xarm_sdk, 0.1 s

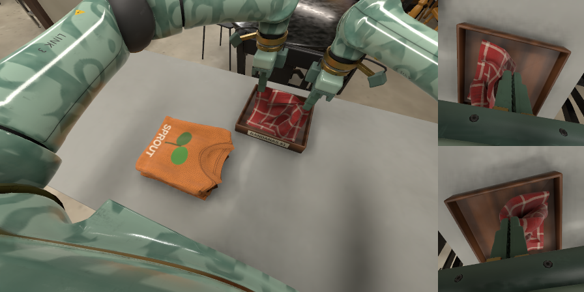R 607 -68 107, 4 6 -100, -100 2 -3, 2. L 620 72 117, 3 -6 -100, 100 -2 3, 2. Base. Camera 175 27 456, 49 21 -84, 39 -92 0
right.set_servo_cartesian([607.0, -68.0, 106.9, -178.0, 3.4, -91.2])
right.set_gripper_position(14)
left.set_servo_cartesian([619.5, 72.4, 117.4, 178.2, 3.3, 89.0])
left.set_gripper_position(15)
base.move(0.0, 0.0, 0.0)

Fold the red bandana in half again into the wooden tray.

right.set_servo_cartesian([615.2, -68.0, 98.2, -177.4, 3.1, -91.1])
right.set_gripper_position(0)
left.set_servo_cartesian([628.6, 72.8, 107.7, 177.3, 3.5, 89.1])
left.set_gripper_position(0)
base.move(0.2, 0.1, 0.0)
